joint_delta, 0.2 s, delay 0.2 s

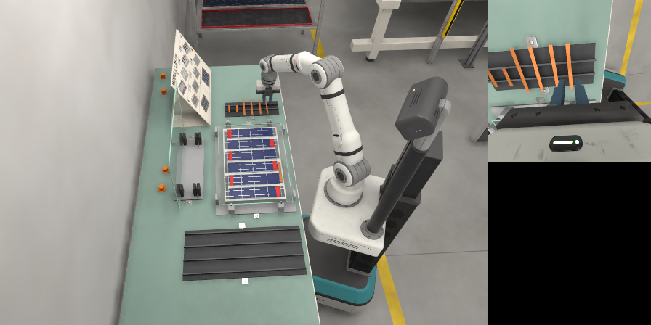R joints 39 30 93 0 57 31, 500 -349 58, -1 1 -100, -94 -35 0, 18. Torso joints 425. Base. Camera 203 972 1322, 18 -58 -79, -95 -30 0

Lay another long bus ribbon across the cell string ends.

R507525473498499493500 B500500500
